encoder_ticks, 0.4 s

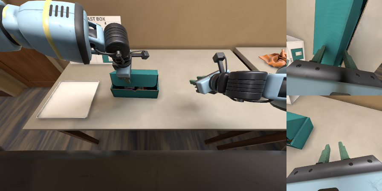R joints 143 63 -124 135 -142 59 64, 522 -253 145, 74 8 -67, 35 -90 27, 28. L joints 140 22 -111 101 -94 68 -13, 556 73 142, 33 -2 -94, -94 4 -33, 55. Torso joints 368. Base. Head 0 55. Camera 200 0 479, 57 0 -82, 0 -100 0
3675,2759,641,3585,434,2722,2771,28,3636,2303,781,3201,984,2825,1905,55,368,0,0,2048,2048,2674

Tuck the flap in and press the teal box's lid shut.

3695,3009,654,3573,533,2639,2299,28,3627,2308,722,3326,749,2790,2110,59,369,0,0,2048,2048,2674
